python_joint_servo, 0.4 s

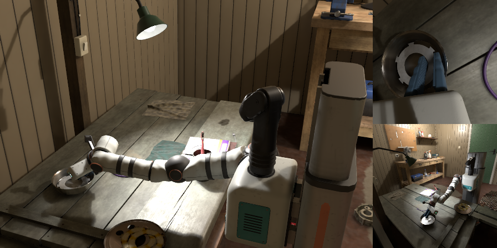R joints 69 -8 26 -22 -58 -150, 720 -187 21, 63 -19 -75, -30 -95 -1, 20. Torso joints 313. Camera -59 866 851, 30 -84 -45, -94 -34 0
arm.servo_j([1.201, -0.146, 0.462, -0.380, -1.015, -2.621])
arm.gripper.move(0.020)
torso.move(0.313)

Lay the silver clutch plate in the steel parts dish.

arm.servo_j([1.225, -0.146, 0.417, -0.383, -1.005, -2.613])
arm.gripper.move(0.032)
